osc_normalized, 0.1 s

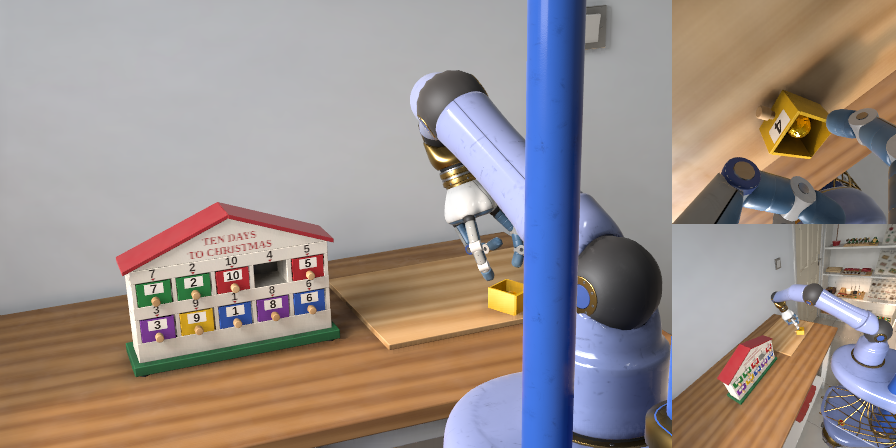R 541 -96 70, -39 -18 -90, -81 -40 43, 60, tips 0 29 102, 37 22 147, -37 21 147. Base. Camera -856 625 683, 90 -29 -32, -32 -95 -5

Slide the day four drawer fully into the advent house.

[0.000, 0.000, 0.000, 0.000, 0.000, 0.000, 0.15, 0.000, 0.000, 0.000, 0.000, 0.000, 0.000, 0.000, 0.000, 0.000, 0.000, 0.000, 0.000]
